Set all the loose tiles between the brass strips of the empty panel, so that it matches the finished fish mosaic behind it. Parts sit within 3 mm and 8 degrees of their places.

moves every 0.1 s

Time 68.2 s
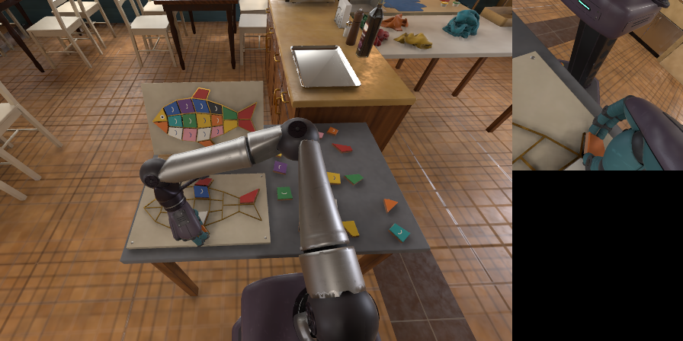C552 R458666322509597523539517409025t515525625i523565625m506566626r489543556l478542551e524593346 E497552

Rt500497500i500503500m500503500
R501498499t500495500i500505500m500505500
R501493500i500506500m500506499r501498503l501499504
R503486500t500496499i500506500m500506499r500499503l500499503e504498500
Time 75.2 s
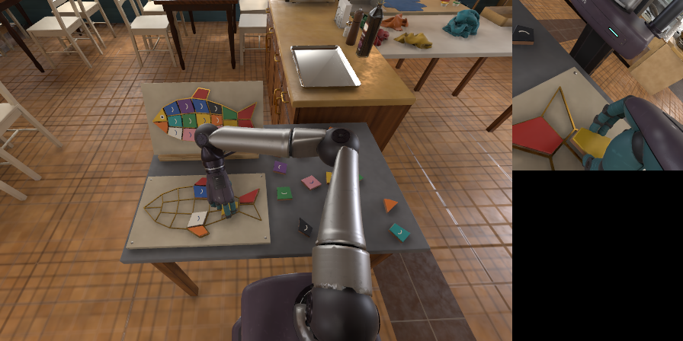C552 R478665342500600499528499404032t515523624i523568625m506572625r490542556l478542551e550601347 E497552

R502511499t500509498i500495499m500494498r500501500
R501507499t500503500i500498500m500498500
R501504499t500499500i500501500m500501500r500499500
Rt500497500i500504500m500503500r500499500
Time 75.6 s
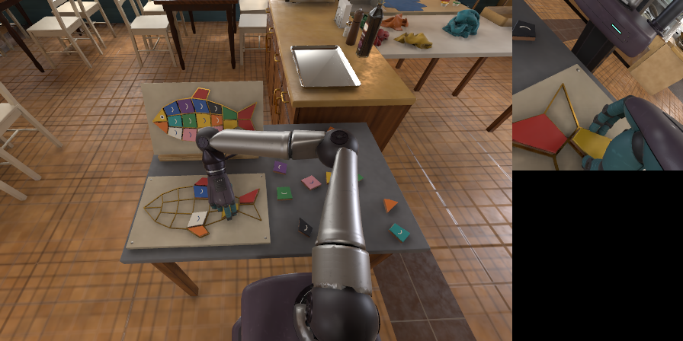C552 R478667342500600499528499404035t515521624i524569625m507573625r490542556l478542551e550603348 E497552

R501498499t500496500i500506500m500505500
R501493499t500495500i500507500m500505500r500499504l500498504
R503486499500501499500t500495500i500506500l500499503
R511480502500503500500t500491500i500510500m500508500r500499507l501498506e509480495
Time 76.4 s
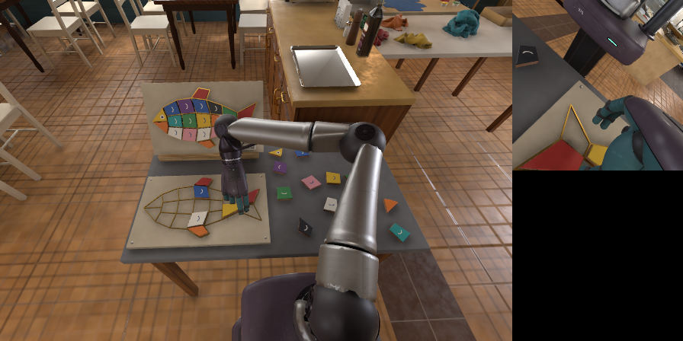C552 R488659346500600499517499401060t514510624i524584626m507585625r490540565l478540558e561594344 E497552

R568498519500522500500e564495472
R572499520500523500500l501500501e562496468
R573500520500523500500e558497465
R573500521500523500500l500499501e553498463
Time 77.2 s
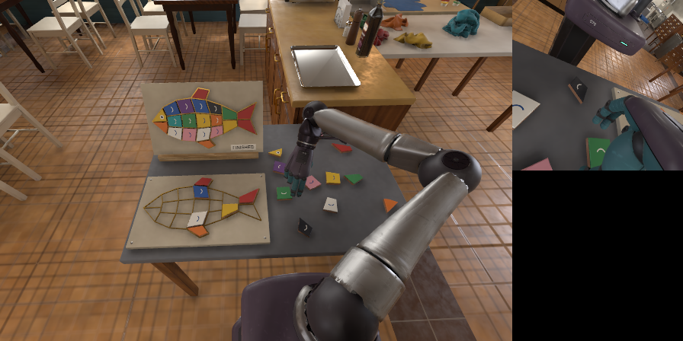C552 R539659361499600499460499408060t515509624i524584626m507585625r490540566l478539560e598592321 E497552

R571500521500523499500e525503472
R572500521501523499500e522506475
R571500521501523500500
R572499520500523500500
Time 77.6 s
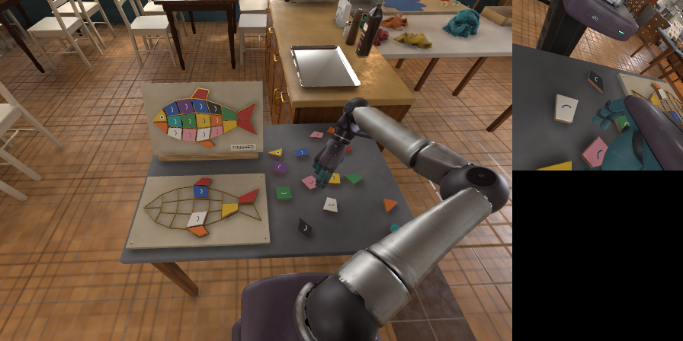C552 R564659369499600500436499423060t515509624i524584626m507585625r490540566l478539560e606594311 E497552

R571500520500523499500
R566506519500522499500
R559513517501520499500e506516498
R546518513501515499500e504518502
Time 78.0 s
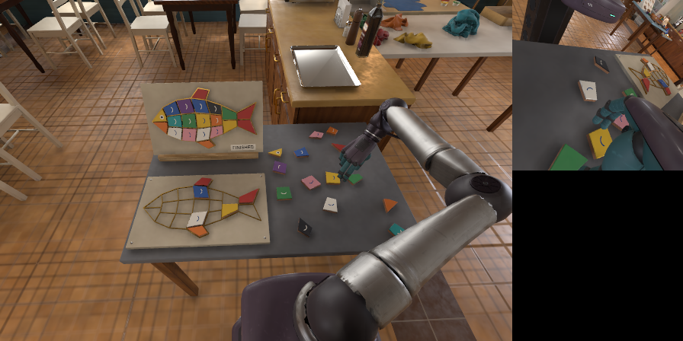C552 R586662376499600500419499442060t515509624i524584626m507585625r490540566l478539560e608597308 E497552

R533518509501510499500e503518502
R517512504500505499500e501511501
R506506501e500505501
hold
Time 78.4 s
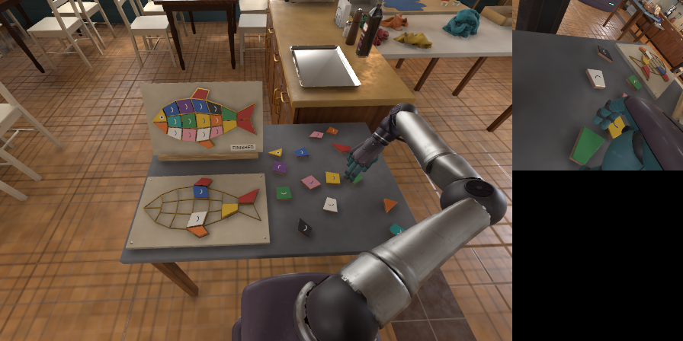C552 R593666377499600500415499447060t515509624i524584626m507585625r490540566l478539560e609601309 E497552

hold
hold
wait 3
R498499500
hold
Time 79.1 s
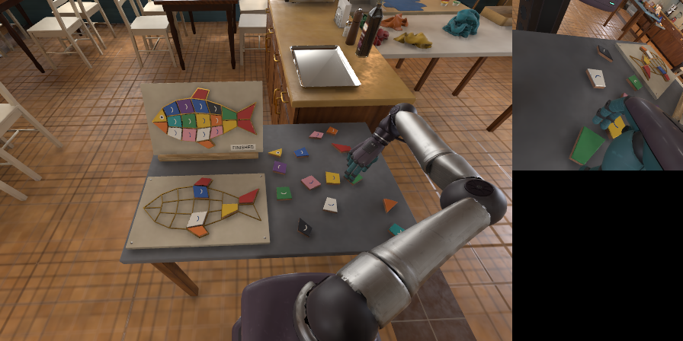C552 R592666377500600500415500447060t515509624i524584626m507585625r490540566l478539560e609601309 E497552

hold
hold
R499507498501501500500
R498515498t500505500i500496500m500495500
R499516498
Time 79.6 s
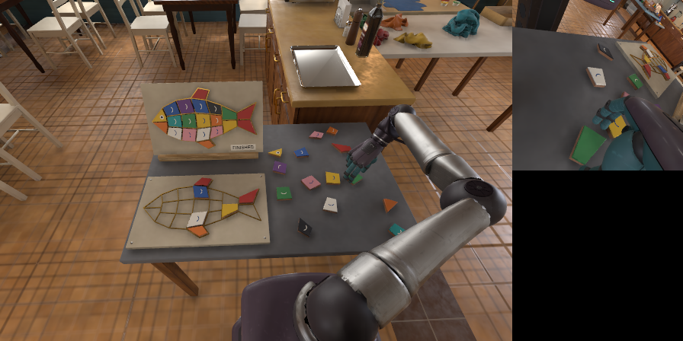C552 R592668377500600501415500448059t515510624i524584626m507584626r490540566l478539560e609602309 E497552

R499510499i500495500m500495500
R499504499t500504500i500495500m500495500
Rt500504500i500495500m500495500
Rt500499500i500495500m499500500
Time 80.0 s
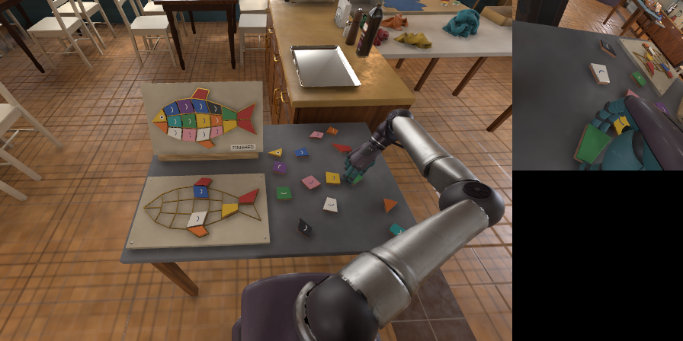C552 R592671377500600501415500448050t515513625i524577626m506578626r490540566l478539560e610603309 E497552

Rt501503500i500499500m500498500
Rt501508499i500497499m500496499r500500498l501501498
R500498499t501514498i499495499m500494498r500500497
R499493499t501514498m500494498r500500497l501501497
R497486499t501514498i499493499m500492498r500500497
R488479497500501499500r500500497l501500498
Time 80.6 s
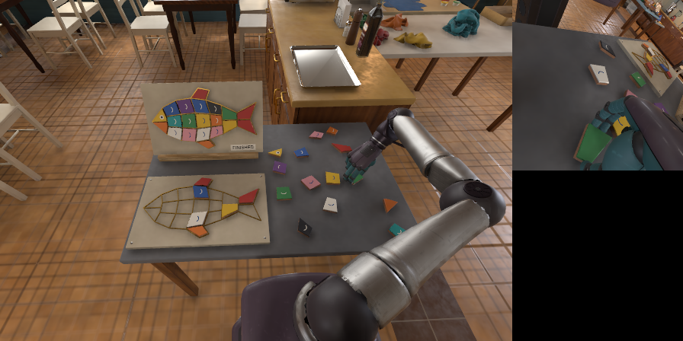C552 R592669377500600501415500448047t515515624i523577625m507578625r490540562l479540556e609602308 E497552

R476475494500503499500r500500497l500500498
R458473490501506499500r500500497l500500498
R443475486501508499500e504478484
R430482484501509498500r500501497l500501498e502479485
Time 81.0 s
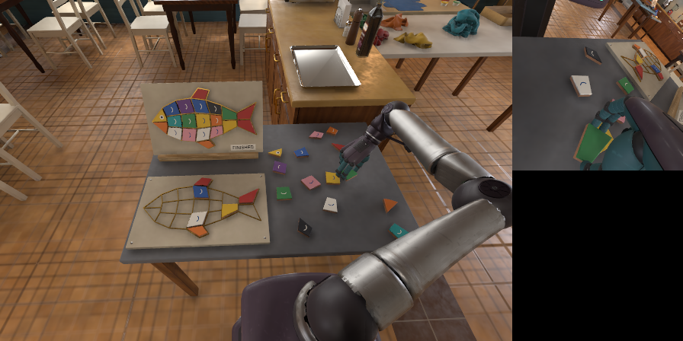C552 R580661375501600501412502453047t515515624i524577625m507577625r490540559l479540554e610595304 E497552

R423490482501510498500e500482490
R419497482501511498500e497483495
R418499481501511498500r500501499l500501498
R418500481502511498500
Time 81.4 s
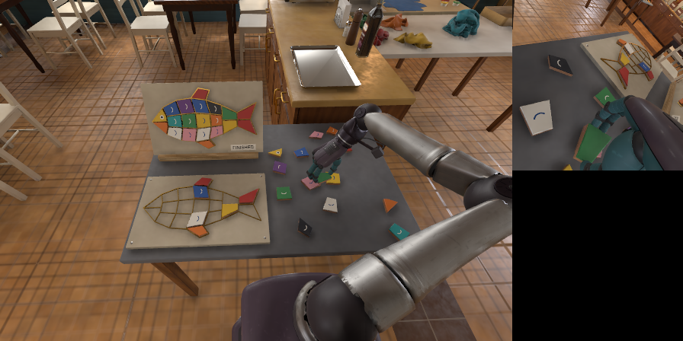C552 R554659369505600502407505464047t515515624i524577625m507577625r490541557l478541552e609588302 E497552

R418499481502511498500
R418499481502511498500r499501499e480479517
R417499482501511498500
R417500482501511499500
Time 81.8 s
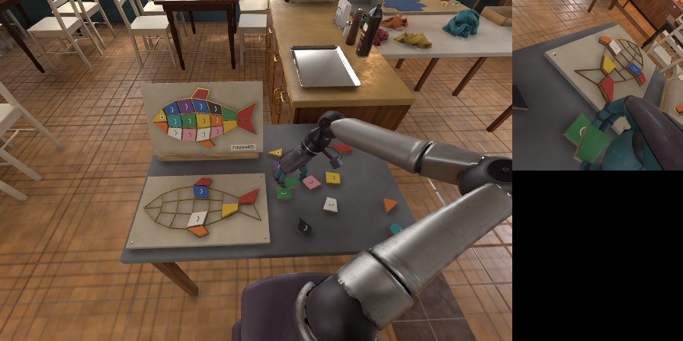C552 R527659363509600503403509476047t515515624i524577625m507577625r490542556l478542551e603581308 E497552

R417500482501512499500
R418500481501512498500
R419499482501511498500e446471530
R424499483501510498500e443473527
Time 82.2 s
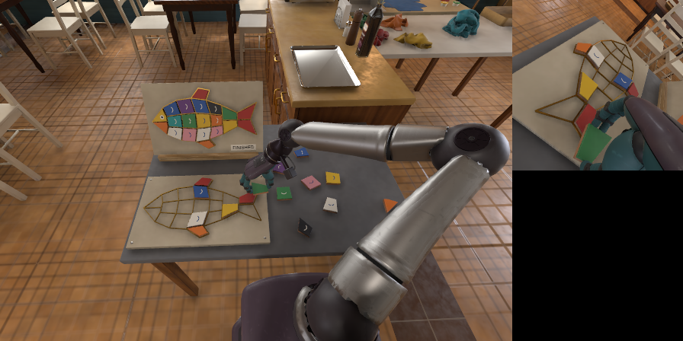C552 R499659357512599501401512489047t515515624i524577625m507577625r489542556l478542551e587570317 E497552

R431500485501509499500e444477523
R446504488501507499500e452483518
R462509491501505500500
R480509495501503500500
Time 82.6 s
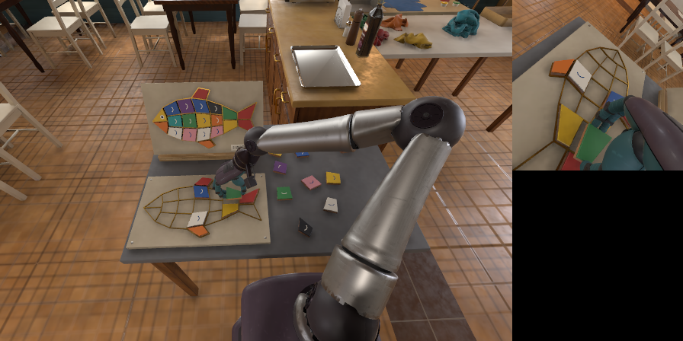C552 R481660353514599501401514498047t515515624i524577625m507577625r489542556l478542551e571564324 E497552

R492505498
hold
R500499499
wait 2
Rt499513498i500493499m499493499r500501500
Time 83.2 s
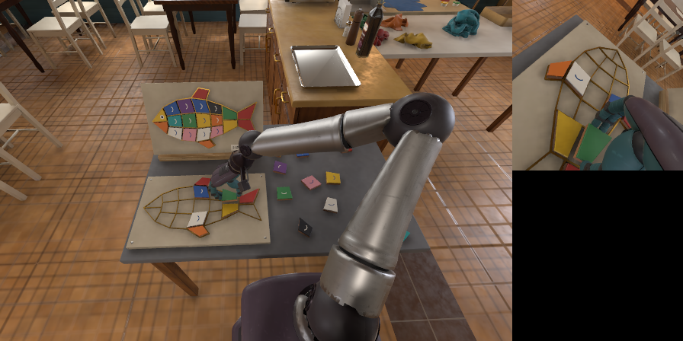C552 R477662352514599501401514500047t515515624i524577625m507577625r489542556l478542551e568563325 E497552

R501499499
R502499499
hold
hold
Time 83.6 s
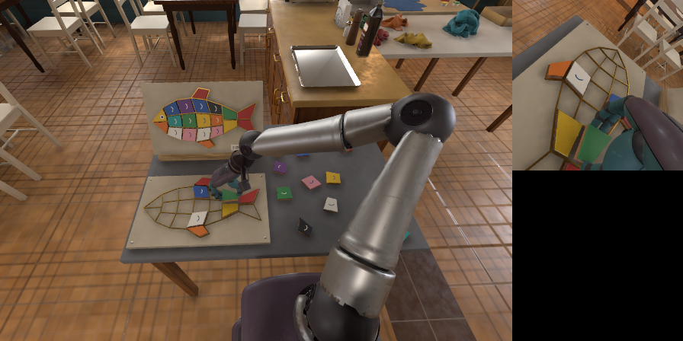C552 R477662352514599501401514500047t514515624i524577625m506578626r490543556l478542551e568563325 E497552

hold
R500504500499501500500t502514498
R500508500
R500511500499501500500
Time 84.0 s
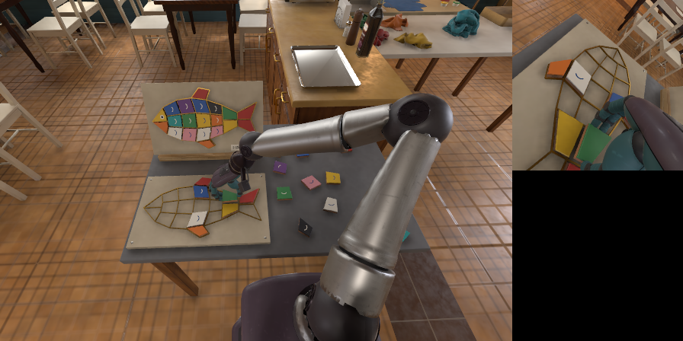C552 R477664352514599500401514500047t514515624i524577625m506577626r490543556l478542551e568564326 E497552

R500510500t501510499i500495500m500494499
R500508500t500503500i500498500m500498500
Rt500499500i500501500m500501500
Rt500497500i500503500m500503500
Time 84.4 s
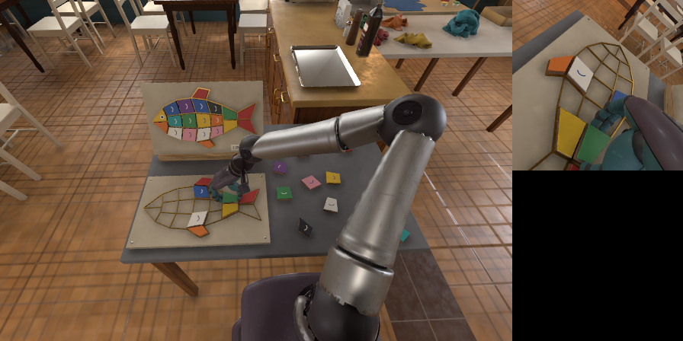C552 R477666352514599500401514501050t514513624i524578625m506579626r490543556l478542551e567565327 E497552

R501498499t500496500i500505500m500505500
R501493499
R503486500500501500500t501502500i499499500m500499499r500497510l501497509
R510481504500504501500t501508500i499495500m500495499r500497509l501497508
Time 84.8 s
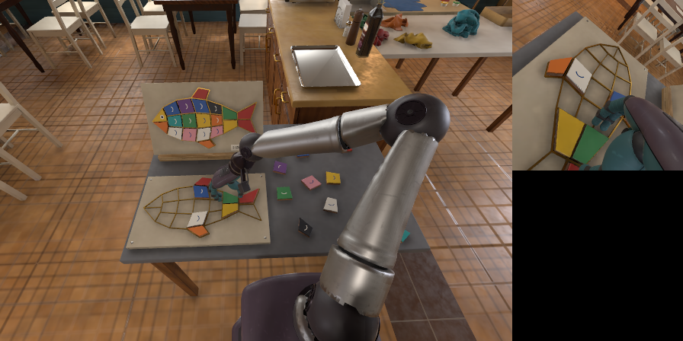C552 R477665352514599500401514501056t515511624i524581625m506582626r490542558l478541553e568564326 E497552

R521479510500509501500t500504500i500497500m500497500r500498508l501499507
R537485519500515501500t500505500i500498500m500498500r500500502l500500502
R550492527500520502500t500499500i500501500r500500501
R562498533500525502500
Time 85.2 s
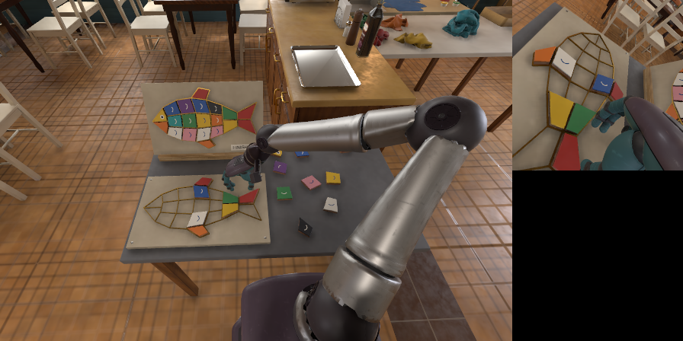C552 R487659358513599498402513515046t515517624i524578626m506578625r490540566l479539559e575561319 E497552

R568500537501527502500e533497471
R571499538501529502500
R572499538501529502500
R572499538501529502500
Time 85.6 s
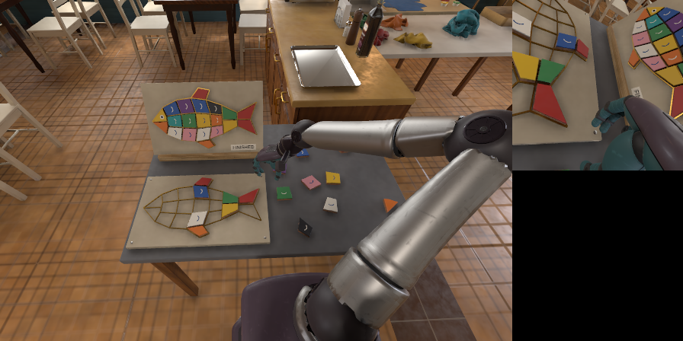C552 R513659373508600495414509551048t515515624i523579625m506578625r490540566l478539559e585560309 E497552

R572499539502529502500
R571500539502529501500
R571499539502529501500
R571499538502529501500
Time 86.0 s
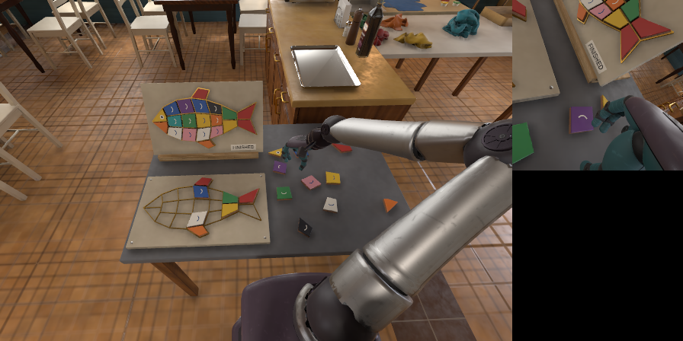C552 R535659385504600494433507574048t515515624i523579625m506578625r490540566l478539559e589559304 E497552

R571499538503529501500
R572499538503529501500
R571499538503529500500
R571499538503529500500e496504511
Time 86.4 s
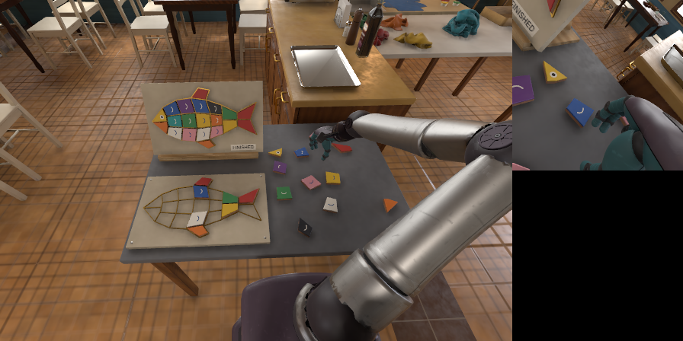C552 R562659400501600496466504594048t515515624i523579625m506578625r490540566l478539559e590559303 E497552

R569500538503529500500e494506515
R565506535503527500500e494510520
R559513532502525499500e492513524
R545518524502519499500e493514523
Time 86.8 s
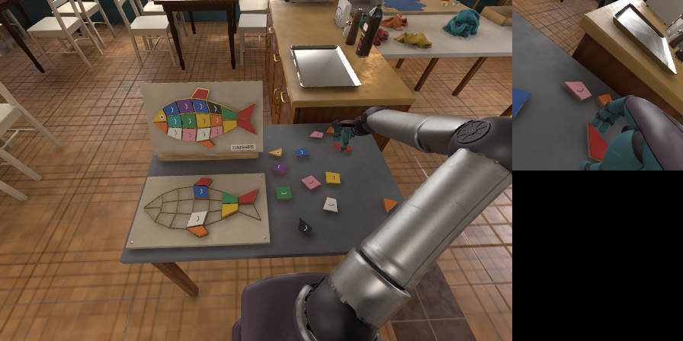C552 R584662412499600499497501600048t515515624i523579625m506578625r490540566l478539559e588562309 E497552

R531517517502513499500
R516512509501507499500
hold
hold
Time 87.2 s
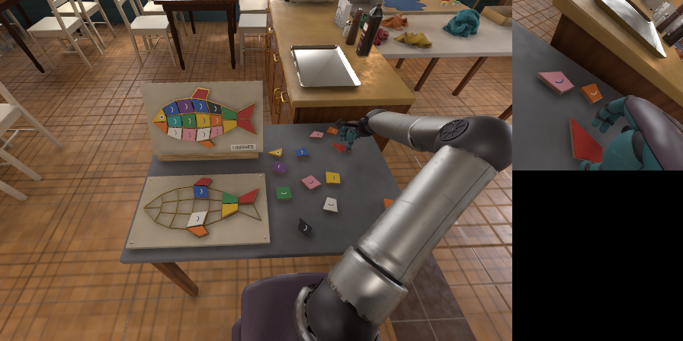C552 R590666416500600500506500600048t515515624i523579625m506578625r490540566l478539559e587566314 E497552

hold
hold
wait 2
R498500499
hold
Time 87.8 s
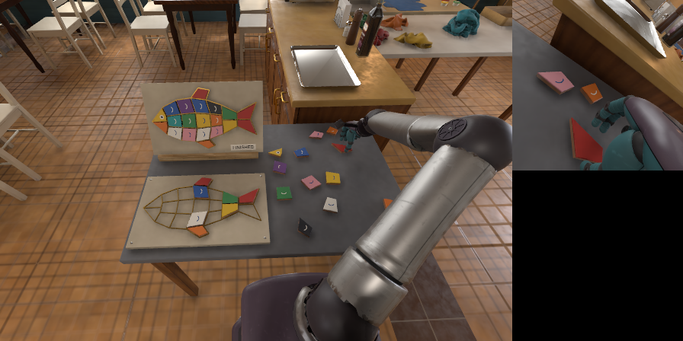C552 R590666416500600500506500600048t515515624i523579625m506578625r490540566l478539559e586566314 E497552

hold
hold
hold
R500507499
R500514499501499500500t500505500i500495500m500495500
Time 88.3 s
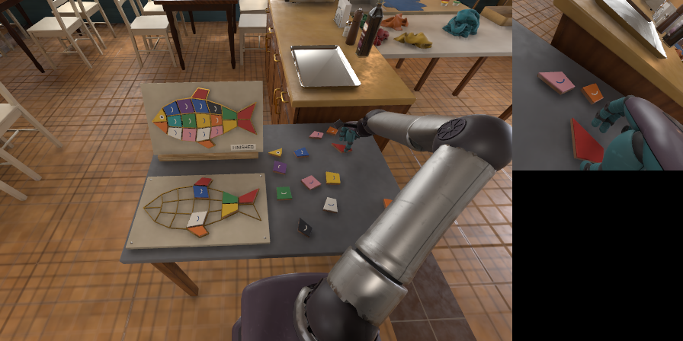C552 R590666416500600500506500600048t515515624i523579625m506578625r490540566l478539559e586566314 E497552

R499515499
R500510499t500505500i500495500m500495500
Rt500504500i500495500m500495500
Rt500504500i500495500m500496500
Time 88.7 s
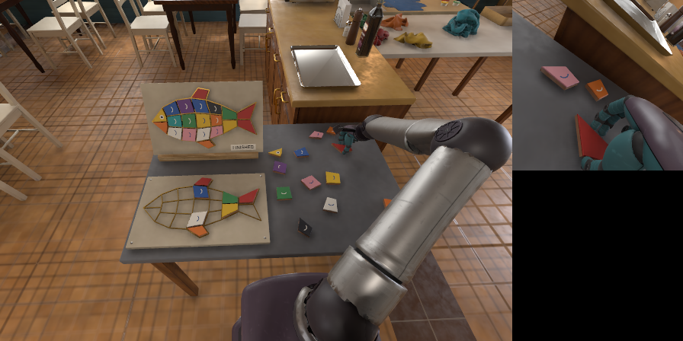C552 R590670416500600500505500600038t515520624i523574626m506573625r490540566l478539559e587568315 E497552

Rt500499500i500500499m500495500
Rt500499500m500495500
Rt500502500i500498500m501500500
Rt500509498i500495500m500500499r500500499l501500499
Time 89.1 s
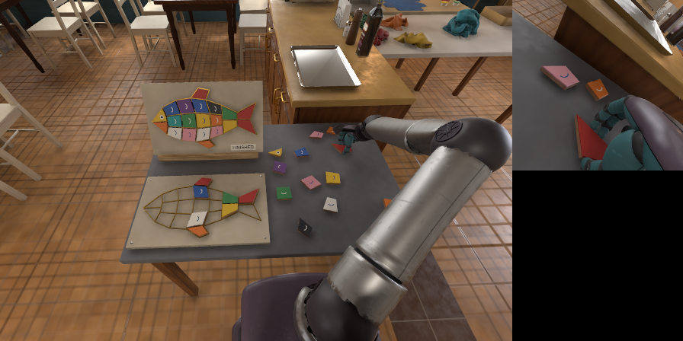C552 R590671416500600500505500600036t515519625i524573625m506568625r490540566l478539559e587568315 E497552

Rt501514497i500493499m500497498r500500497l501500497
R499498499t501515497i499493499m499495498
R499493499t501513498r500500497l501500497
R498486498500499500500i499492499r500500497l501501497
